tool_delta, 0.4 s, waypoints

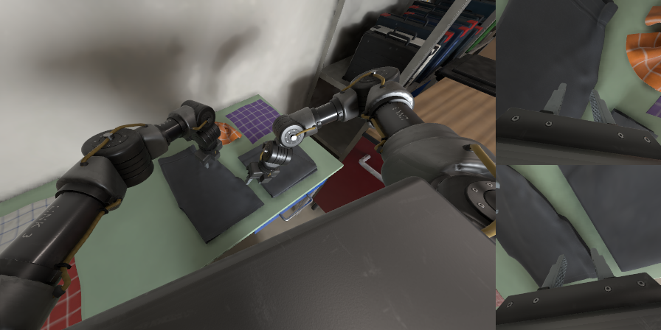R 24 628 346, -33 94 4, 92 31 25, 46. L -165 628 446, -13 98 16, 59 -6 81, 45. Base. Head -22 56. Camera 1517, 0 83 56, 100 0 0

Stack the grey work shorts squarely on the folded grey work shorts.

R508495498498500509504 L499485495501498491505 B500500500
